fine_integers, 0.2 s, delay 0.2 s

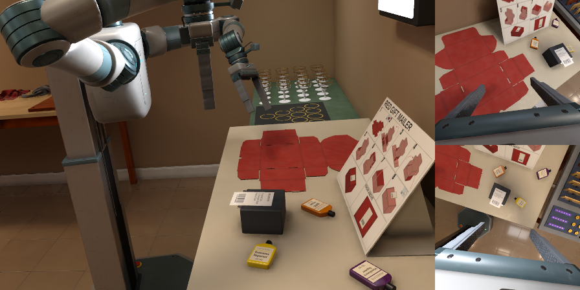R 331 -504 399, 0 0 -100, 0 -100 0, 128. L 512 -23 213, 28 -42 -87, -54 -81 22, 128. Base. Camera 321 -1438 632, 2 93 -36, 99 -6 -11
33089,-50393,39863,-31394,2,35,12800,51181,-2308,21296,26470,-7239,5535,12800,0,0,0

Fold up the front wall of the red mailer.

33075,-50393,39863,-31389,3,43,12800,45095,6411,16881,29958,-3415,1625,12800,7,-14,-2
